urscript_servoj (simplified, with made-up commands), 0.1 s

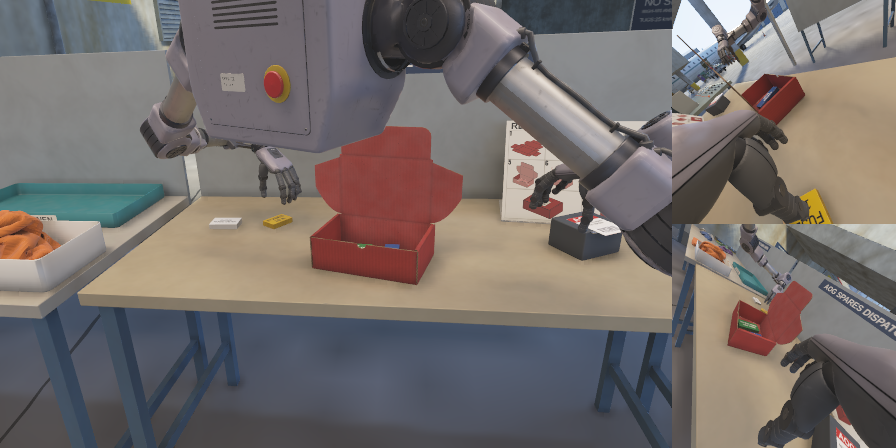R joints -4 53 98 -78 74 104, 385 -302 188, 6 23 -97, 25 94 24, 83, tips 15 -2 125, 25 96 125, 5 96 125, -15 96 122, -38 93 107. L joints 3 53 72 -91 96 73, 355 444 103, -5 -1 -100, 5 100 -1, 80, tips 15 1 124, 25 -94 126, 5 -94 125, -15 -95 122, -38 -93 107. Torso joints 505. Base. Camera -539 -512 520, 72 59 -37, 62 -78 -4
right: servoj([-0.0658, 0.9280, 1.7032, -1.3629, 1.2989, 1.8158])
right: rq_move(34)
right: set_thumb([0.015, -0.002, 0.125])
right: set_index([0.025, 0.096, 0.125])
right: set_middle([0.005, 0.096, 0.125])
right: set_ring([-0.015, 0.096, 0.122])
right: set_little([-0.038, 0.093, 0.107])
left: servoj([0.0474, 0.9267, 1.2557, -1.5934, 1.6811, 1.2728])
left: rq_move(43)
left: set_thumb([0.015, 0.001, 0.124])
left: set_index([0.025, -0.094, 0.126])
left: set_middle([0.005, -0.094, 0.125])
left: set_ring([-0.015, -0.095, 0.122])
left: set_little([-0.038, -0.093, 0.107])
set_torso([0.505])
set_base([0.000, 0.000, 0.0000])

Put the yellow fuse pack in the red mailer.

right: servoj([-0.0657, 0.9283, 1.7024, -1.3620, 1.2997, 1.8153])
right: set_little([-0.038, 0.095, 0.107])
left: servoj([0.2148, 0.8724, 1.0712, -1.7276, 1.7885, 1.1518])
left: set_thumb([0.015, 0.001, 0.125])
left: set_middle([0.005, -0.095, 0.125])
